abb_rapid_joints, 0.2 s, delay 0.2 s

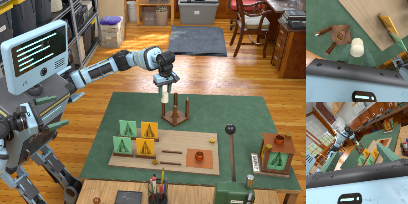R joints 96 50 -14 134 -88 60 42, 405 -139 415, 48 87 -7, 81 -47 -35, 110. L joints 143 47 -96 65 -81 109 -21, 581 416 220, -3 3 -100, -63 -78 0, 36. Torso joints 371. Base. Camera 1130 -783 1028, -39 75 -54, 89 45 -2
T_ROB_R: MoveAbsJ [96.2,50.1,-13.5,133.6,-87.9,59.9,42.1], vmax, fine, tool0;
T_ROB_R: g_MoveTo 110.0;
T_ROB_L: MoveAbsJ [142.6,47.0,-95.7,64.9,-81.3,108.9,-20.7], vmax, fine, tool0;
T_ROB_L: g_MoveTo 36.3;
Set_torso [370.6];
Set_base [0.0,0.0,0.0];

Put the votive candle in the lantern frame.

T_ROB_R: MoveAbsJ [96.1,50.1,-13.5,133.6,-87.9,59.9,42.1], vmax, fine, tool0;
T_ROB_L: MoveAbsJ [143.3,45.7,-100.2,47.2,-84.0,108.3,-25.8], vmax, fine, tool0;
T_ROB_L: g_MoveTo 0.0;
Set_base [0.1,0.0,0.0];
